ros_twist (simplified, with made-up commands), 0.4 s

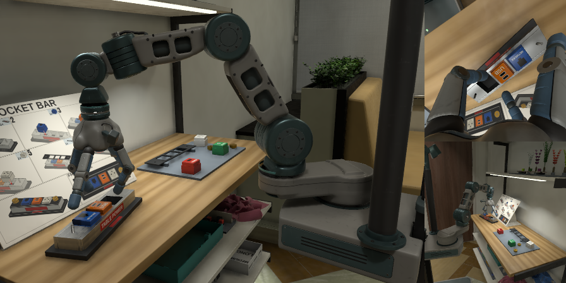R 484 405 87, 0 1 -100, 90 44 1, 48, tips 0 -34 157, 123 0 139, 0 34 157, -122 0 140. Base. Camera -159 871 392, 56 -78 -26, -82 -58 -2

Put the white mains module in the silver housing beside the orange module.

twist: {linear: {x: 0.080, y: -0.261, z: 0.024}, angular: {x: 0.00, y: -0.01, z: 0.55}}
gripper: {position: 0.049}
thumb: {thumb_x: 0.000, thumb_y: 0.000, thumb_z: 0.000}
index: {index_x: 0.000, index_y: 0.000, index_z: 0.000}
middle: {middle_x: 0.000, middle_y: 0.000, middle_z: 0.000}
ring: {ring_x: 0.000, ring_y: 0.000, ring_z: 0.000}
cmd_vel: {linear: {x: 0.000, y: 0.000}, angular: {z: 0.000}}
